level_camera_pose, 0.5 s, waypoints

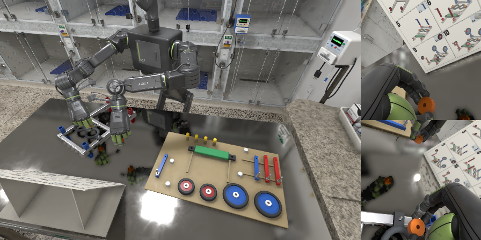R -428 631 619, 1 100 0, 54 -1 -84, 19, tips 15 26 124, 24 59 126, 6 61 125, -10 43 56, -22 42 50. L -249 604 509, 0 100 0, -12 0 99, 18, tips 16 -28 124, 24 -63 125, 6 -61 125, -10 -43 56, -22 -42 51. Base. Camera 725, 1 69 73, 100 -1 0
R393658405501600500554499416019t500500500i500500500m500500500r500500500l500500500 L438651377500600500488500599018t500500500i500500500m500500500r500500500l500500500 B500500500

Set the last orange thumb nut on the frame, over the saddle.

R393658405501600500554499416004t502518495i498490497m500492497 L438651377500600500488500599004t502483495i498510497m499507497 B516467449
